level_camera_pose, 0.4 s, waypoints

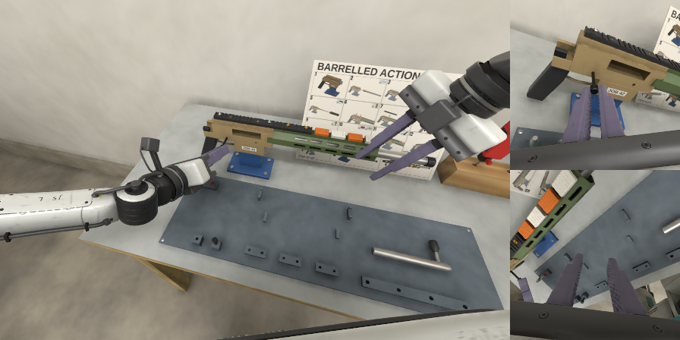R 229 320 276, -35 93 13, 42 28 -87, 38. L -91 415 403, 43 36 83, 84 -50 -21, 12. Base. Head -6 51. Camera 1343, 0 78 63, 100 0 0
R557580319465593513542528413038 L477604351543536583584450479012 B500500500 E500500

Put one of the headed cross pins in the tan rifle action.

L478604353543536583584450479000
